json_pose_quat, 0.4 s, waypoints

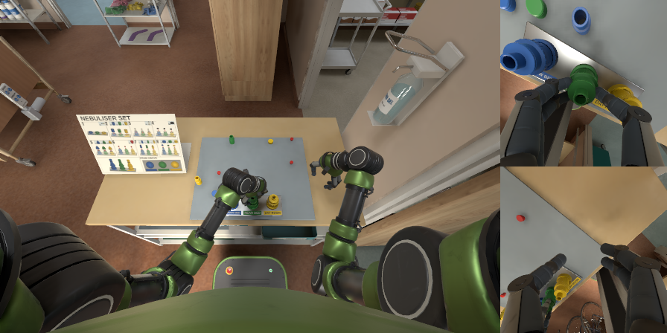R 455 -289 988, 1 0 -100, -72 -70 -1, 51, tips 0 -35 145, 12 33 146, -12 33 147. L 401 -14 908, -1 5 -100, 40 -92 -5, 30, tips 0 23 144, 12 -25 147, -12 -24 146. Base. Head 0 60. Camera 99 -1 1711, 50 0 -87, 0 -100 0
{"right": {"position": [0.455, -0.289, 0.988], "rotation": [0.002, -0.921, 0.390, -0.002], "gripper": 0.051, "thumb": [0.000, -0.035, 0.145], "index": [0.012, 0.033, 0.146], "middle": [-0.012, 0.033, 0.147]}, "left": {"position": [0.401, -0.014, 0.908], "rotation": [0.025, -0.979, -0.202, -0.002], "gripper": 0.030, "thumb": [0.000, 0.023, 0.144], "index": [0.012, -0.025, 0.147], "middle": [-0.012, -0.024, 0.146]}, "base": [0.000, 0.000, 0.000], "head": [0.000, 1.050]}

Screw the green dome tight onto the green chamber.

{"right": {"index": [0.012, 0.032, 0.146]}, "left": {"position": [0.400, -0.013, 0.902], "rotation": [0.025, -1.000, -0.006, -0.007], "gripper": 0.016, "thumb": [0.000, -0.002, 0.134], "index": [0.012, -0.003, 0.139], "middle": [-0.012, -0.002, 0.138]}, "head": [-0.002, 1.050]}
